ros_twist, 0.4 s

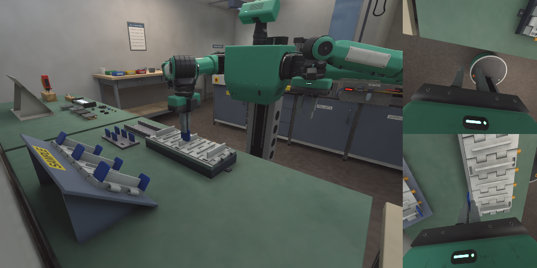R 689 69 156, 0 0 -100, -100 0 0, 5. L 417 379 210, 0 0 -100, 1 -100 0, 26. Base. Camera 1154 556 409, -69 -61 -38, -66 75 0

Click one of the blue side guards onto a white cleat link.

right_twist: {linear: {x: -0.036, y: 0.180, z: -0.083}, angular: {x: 0.00, y: 0.00, z: 0.00}}
right_gripper: {position: 0.000}
left_twist: {linear: {x: 0.000, y: 0.001, z: 0.000}, angular: {x: 0.00, y: 0.00, z: 0.00}}
left_gripper: {position: 0.026}
cmd_vel: {linear: {x: 0.000, y: 0.000}, angular: {z: 0.000}}
